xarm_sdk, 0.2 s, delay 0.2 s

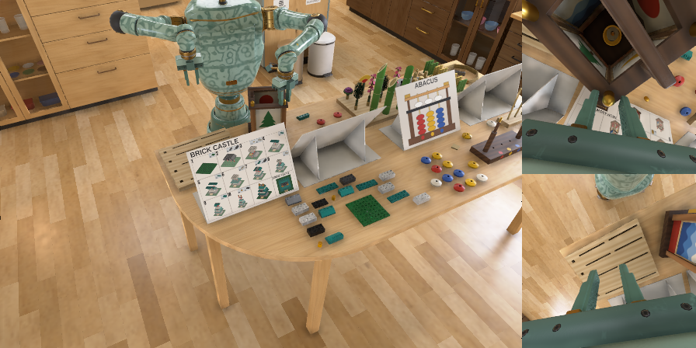R 406 -206 334, 1 0 -100, -1 100 0, 32. L 550 174 264, 0 -1 -100, -45 89 -1, 32. Base. Camera 1953 -243 1209, -71 15 -69, 23 97 -2
right.set_servo_cartesian([405.7, -206.0, 334.2, 179.9, 0.5, -179.5])
right.set_gripper_position(248)
left.set_servo_cartesian([550.0, 174.5, 263.7, -179.6, -0.4, -153.2])
left.set_gripper_position(248)
base.move(0.0, 0.0, 0.0)

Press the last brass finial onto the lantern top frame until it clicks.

right.set_servo_cartesian([405.7, -206.0, 334.3, 179.9, 0.5, -179.5])
left.set_servo_cartesian([549.7, 212.9, 305.3, -179.7, -0.1, -152.3])
left.set_gripper_position(302)
